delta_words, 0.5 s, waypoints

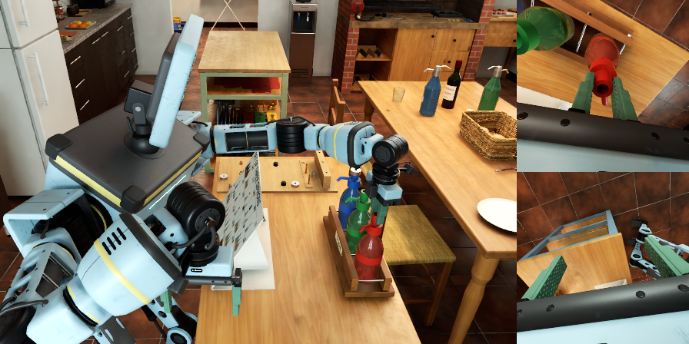R -90 583 521, 0 100 -1, -100 0 3, 110. L 344 689 943, 0 100 -1, 24 -1 -97, 24. Base. Camera 941, 1 50 86, 100 -2 0

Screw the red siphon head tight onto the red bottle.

R left 1 L left 1 cw 61 tipright 1 close 24 B500500500
